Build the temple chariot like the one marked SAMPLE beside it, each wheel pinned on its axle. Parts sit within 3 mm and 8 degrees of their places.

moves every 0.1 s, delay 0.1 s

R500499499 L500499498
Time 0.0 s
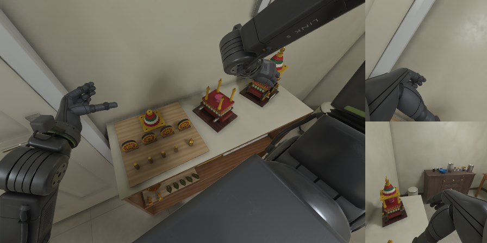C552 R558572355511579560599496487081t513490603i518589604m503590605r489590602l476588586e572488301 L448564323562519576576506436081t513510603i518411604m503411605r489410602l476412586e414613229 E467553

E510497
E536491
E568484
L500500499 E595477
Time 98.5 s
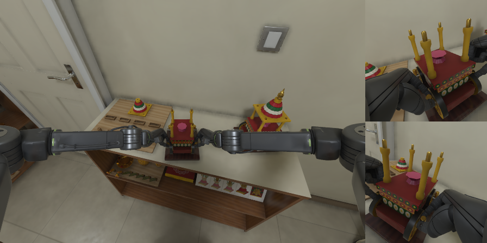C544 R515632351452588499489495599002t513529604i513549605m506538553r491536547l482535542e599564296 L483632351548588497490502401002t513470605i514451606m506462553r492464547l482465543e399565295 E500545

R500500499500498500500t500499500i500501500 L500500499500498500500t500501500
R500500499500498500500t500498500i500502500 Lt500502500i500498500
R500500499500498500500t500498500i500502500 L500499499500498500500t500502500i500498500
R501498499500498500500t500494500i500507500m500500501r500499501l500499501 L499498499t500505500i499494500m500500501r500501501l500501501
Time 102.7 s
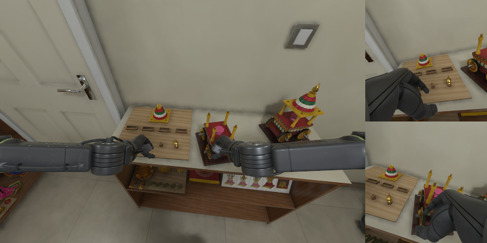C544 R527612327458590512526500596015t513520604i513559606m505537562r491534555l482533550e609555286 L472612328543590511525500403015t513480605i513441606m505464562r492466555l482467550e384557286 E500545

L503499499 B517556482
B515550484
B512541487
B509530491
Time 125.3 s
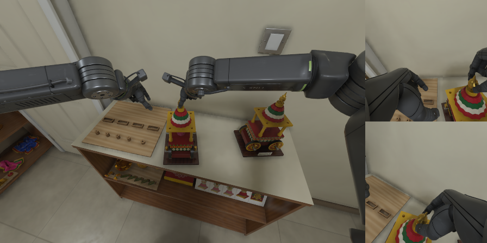C544 R499581358467594508521499598009t514523604i514551606m505538553r492536547l482535542e579530305 L471575352543590512526500403026t513487604i513435605m506463562r492466555l482467550e391536287 E500545

Rt500503499i500497499
R501499499500498500500t500499500i500501500
R501499499500498500500t500499500i500501500
R501500499500498500500t500498500i500501500
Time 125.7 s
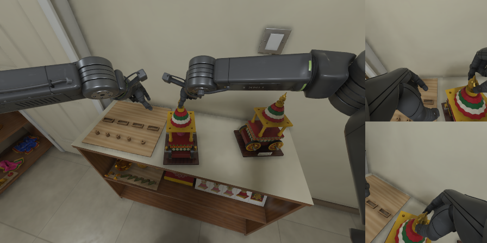C544 R499580358468594507519499598011t514522605i513553606m505538553r492536547l482535542e580530305 L471575352543589512526500403026t513487604i513435605m506463562r492466555l482467550e391536287 E500545

R502499499500498500500t500498500i500502500 L500499497
R508495497t500495500i500506500m500500501r500499501l500499501 L500499492
R515491495500501500500t500493500i500510499m500500502r500499504l501498502 L500499485e497496495
R524487491500502500500t499496500i499507499m500498506r500499503l500499503 L501499480500500501500
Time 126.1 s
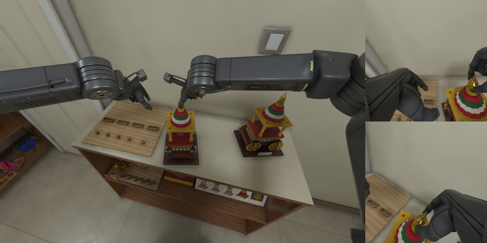C544 R500580358468595506518499598017t514518605i513558606m505538554r492535548l482535543e582530304 L471575351543589512526500403026t513487604i513435605m506463562r492466555l482467550e391536286 E500545

R530485487500503500500m500499506r500499506l500499503 L501499477
R533487479m500499506l500499505 L501499476
R534491471e534495478 L501499475
R533495464500501501500m500500502r500500502e536497475 L501499475
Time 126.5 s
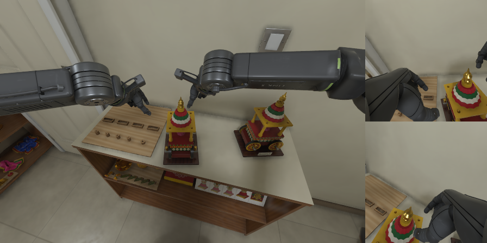C544 R509576354468594507520499598022t513515604i513563605m505536561r492534554l482533548e591528298 L471575344542590512526500403026t513487604i513435605m506463562r492466555l482467550e389535284 E500545

R532498460e537499473 L500499476
R530500459l501500501 L500499478
R528500461 L500499480
R523500468 L500499486
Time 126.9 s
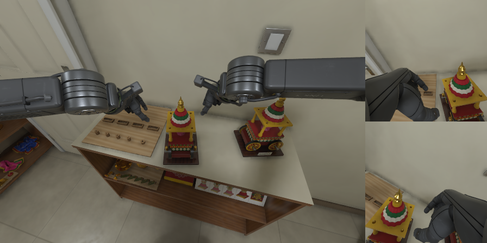C544 R519575342467594508521499598022t513515604i512563605m505537562r492534555l482532550e602528290 L471575337542590512526501403026t513487604i513435605m506463562r492466555l482467550e387535282 E500545

R517500475
R510500485
R505500492
hold
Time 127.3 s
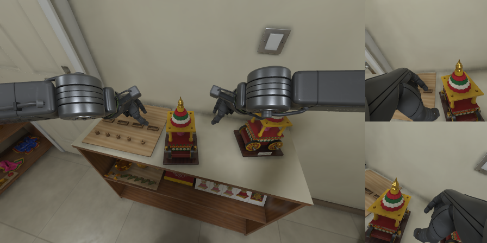C544 R525575334467594508521499598022t513515604i512563605m505537562r492534556l483532550e607529285 L471575334542590512526500403026t513487604i513435605m506463562r492466555l482467550e386535282 E500545

hold
hold
hold
hold
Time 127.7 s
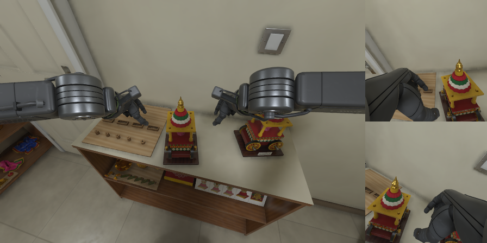C544 R525575334467594508521499598022t513515604i512563605m505537562r492534556l483532550e607529285 L471575334542590512526500403026t513487604i513435605m506463562r492466555l482467550e386535281 E500545

hold
hold
hold
hold
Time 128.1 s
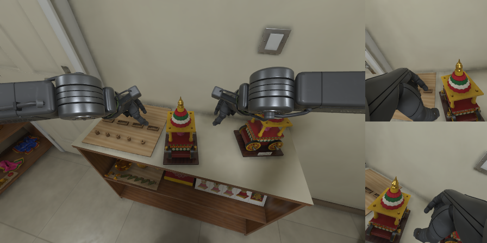C544 R525575334467594508521499598022t513515604i512563605m505537562r492534556l483532550e607529285 L471575334542590512526500403026t513487604i513435605m506463562r492466555l482467550e386535281 E500545

done
